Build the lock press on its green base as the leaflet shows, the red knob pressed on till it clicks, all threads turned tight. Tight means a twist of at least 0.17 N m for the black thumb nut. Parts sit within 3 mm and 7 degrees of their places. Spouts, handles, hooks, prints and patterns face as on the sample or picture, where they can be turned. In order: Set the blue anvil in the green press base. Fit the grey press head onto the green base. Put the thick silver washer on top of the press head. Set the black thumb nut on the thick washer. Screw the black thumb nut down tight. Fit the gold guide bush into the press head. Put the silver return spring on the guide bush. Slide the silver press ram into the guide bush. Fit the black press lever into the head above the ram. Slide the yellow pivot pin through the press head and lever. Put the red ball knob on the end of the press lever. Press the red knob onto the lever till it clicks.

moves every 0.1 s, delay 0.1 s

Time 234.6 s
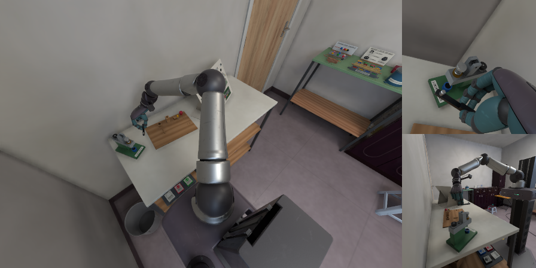C554 R418660381503599488405499469005t515537624i524557625m506557625r490543556l478541551e509574353

R480491485499476499500t501514495i499494498m500493497
R480492485499476499500t501516495i499493498m500492497
R481492485499476499500t501516494i498492497m499491496
R481493485499477499500
R481493485499477499500t501514495i499493498m499492496
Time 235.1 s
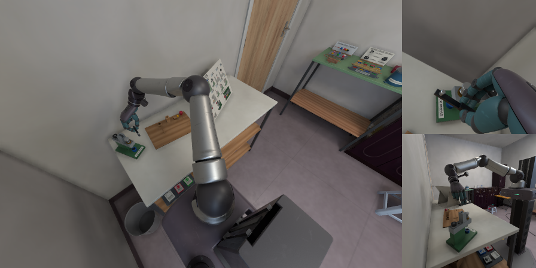C554 R408656375509599489424499434004t514537624i523557625m506556625r490543556l478541551e494581355

R481494485499477499500t501513496i499494498m500493497
R481495485499476499500
R481497485499476499500t501512496m500494497
R482499485499477499500i499495498
R485503488499481499500t501510496
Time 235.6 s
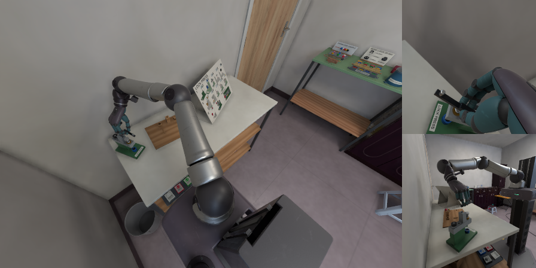C554 R401655370513599491449499414005t514537624i523557625m506556625r490543556l478541551e480588354

R488507490500485499500t501510497i500496499m500495498
R494506494500491499500
Rt501513496i499494498m499494497
R501500499
Rt501511496i499495498
